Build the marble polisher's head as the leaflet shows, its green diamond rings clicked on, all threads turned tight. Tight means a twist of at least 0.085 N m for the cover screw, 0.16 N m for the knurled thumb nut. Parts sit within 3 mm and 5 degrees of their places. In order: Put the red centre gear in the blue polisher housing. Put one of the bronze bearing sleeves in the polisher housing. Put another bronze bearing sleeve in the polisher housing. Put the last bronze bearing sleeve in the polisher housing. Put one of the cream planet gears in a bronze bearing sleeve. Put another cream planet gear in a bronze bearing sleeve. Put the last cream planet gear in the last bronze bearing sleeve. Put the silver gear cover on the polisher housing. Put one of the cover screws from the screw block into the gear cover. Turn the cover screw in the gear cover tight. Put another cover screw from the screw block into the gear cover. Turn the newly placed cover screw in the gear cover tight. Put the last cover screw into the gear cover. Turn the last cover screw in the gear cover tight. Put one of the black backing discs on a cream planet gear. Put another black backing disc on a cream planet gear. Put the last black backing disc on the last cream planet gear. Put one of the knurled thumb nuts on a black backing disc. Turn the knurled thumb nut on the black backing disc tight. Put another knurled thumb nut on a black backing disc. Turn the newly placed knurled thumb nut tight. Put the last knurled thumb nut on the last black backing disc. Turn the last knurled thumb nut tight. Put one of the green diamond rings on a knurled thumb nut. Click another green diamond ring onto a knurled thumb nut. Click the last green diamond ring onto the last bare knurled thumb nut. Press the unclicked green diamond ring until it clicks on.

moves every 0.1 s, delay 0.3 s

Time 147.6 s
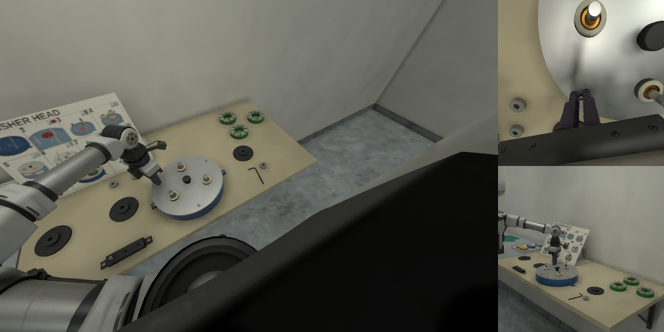C552 R410636337500600500581500441008e401562248

R499500499500556500500
R499500500500556501500
R499500500500556501500
R499500500500556500500
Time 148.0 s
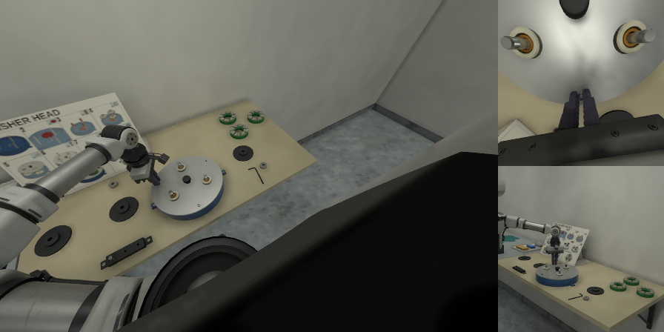C552 R410636337500600500511500401008e400564248

R499500500500557500500
R499500500500557500500e499508497
R499500500501556500500
R500500501501552500500
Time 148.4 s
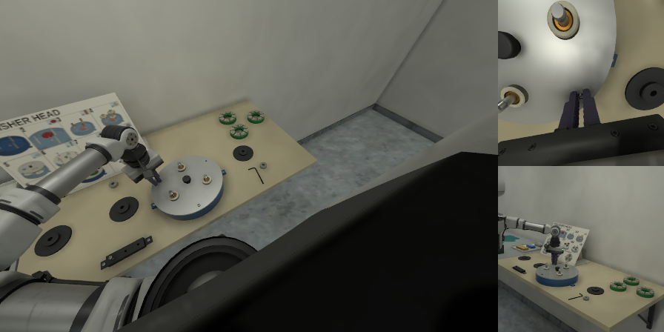C552 R410636337500600500434500424008e400565247

R500500501501534500500
hold
hold
hold
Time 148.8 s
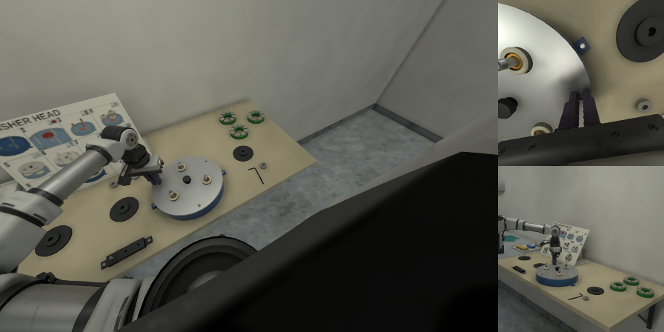C552 R410636337500600500400500491008e400568247

R500500501500500500510
hold
hold
R500500500501500500500
hold
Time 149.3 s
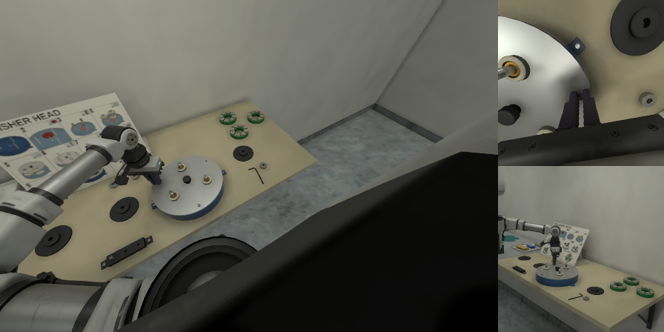C552 R410636337500600500400500496008e400568247

hold
R500500500500488500500
R500500500500466500500
R500499500500450500500
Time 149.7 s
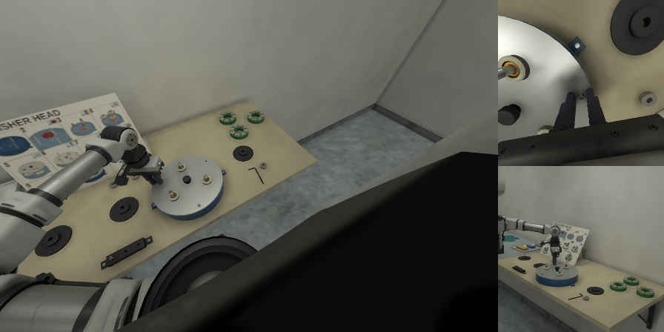C552 R410636337500600500400500496018e400568247

R500499500500444500500
R500500500500443500500
R500501500500444500500
R500500500500444499500
